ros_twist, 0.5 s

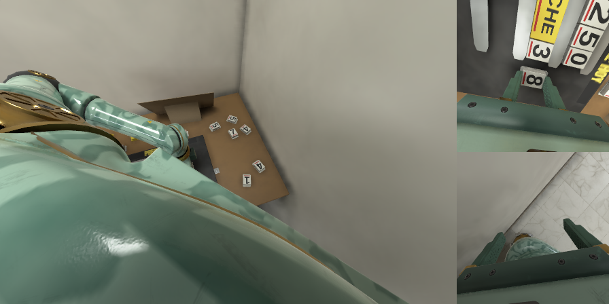R 55 -313 562, -3 -39 -92, -96 -23 13, 110. L 205 285 847, 0 -1 -100, 64 77 -1, 39. Base. Head 32 63. Camera 99 33 1415, 39 24 -89, 53 -85 0

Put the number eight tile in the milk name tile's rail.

right_twist: {linear: {x: 0.000, y: 0.000, z: 0.000}, angular: {x: 0.00, y: 0.00, z: 0.00}}
right_gripper: {position: 0.110}
left_twist: {linear: {x: -0.002, y: 0.000, z: -0.021}, angular: {x: 0.00, y: 0.00, z: 0.00}}
left_gripper: {position: 0.029}
cmd_vel: {linear: {x: 0.000, y: 0.000}, angular: {z: 0.000}}
head: {pan: 0.00, tilt: 0.00}
